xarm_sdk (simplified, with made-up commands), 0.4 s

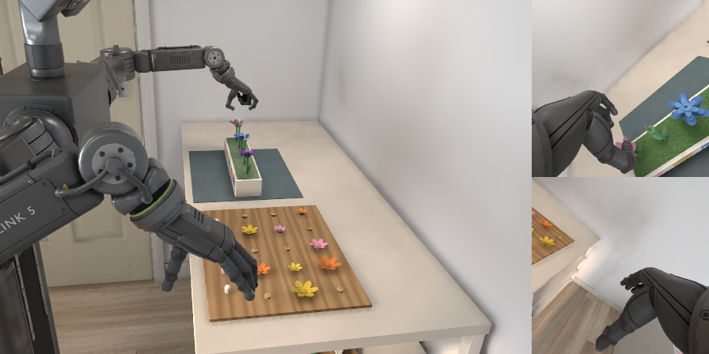R 360 -439 287, 0 0 -100, 100 0 0, 81, tips 13 -10 103, 18 89 104, 3 90 105, -11 90 102, -24 88 86. L 443 621 182, -1 0 -100, -99 -12 1, 30, tips 12 -10 91, 13 -69 92, 5 -36 62, -8 -34 56, -18 -33 50. Base. Camera 376 -924 661, 9 90 -42, 100 -8 4
right.set_servo_cartesian([359.9, -439.0, 286.6, -179.9, 0.0, 90.0])
right.set_gripper_position(850)
right.move_thumb(12.5, -10.3, 103.3)
right.move_index(17.8, 89.0, 104.3)
right.move_middle(3.3, 89.6, 105.3)
right.move_ring(-10.6, 89.9, 102.2)
right.move_little(-23.7, 87.8, 85.8)
left.set_servo_cartesian([443.2, 620.8, 181.7, 179.7, 0.2, -83.4])
left.set_gripper_position(320)
left.move_thumb(12.5, -9.7, 90.9)
left.move_index(12.8, -68.9, 91.6)
left.move_middle(5.4, -36.5, 62.4)
left.move_ring(-8.0, -33.7, 55.6)
left.move_little(-17.9, -33.0, 50.0)
base.move(0.0, 0.0, 0.0)

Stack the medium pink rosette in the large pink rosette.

right.set_servo_cartesian([360.0, -439.1, 286.5, -179.9, 0.0, 90.0])
left.set_servo_cartesian([478.1, 509.0, 190.8, 179.9, 0.0, -79.3])
left.set_gripper_position(321)
left.move_index(12.7, -68.5, 91.6)
left.move_middle(5.4, -36.5, 62.5)
left.move_ring(-8.0, -33.6, 55.6)
left.move_little(-17.6, -32.6, 49.7)
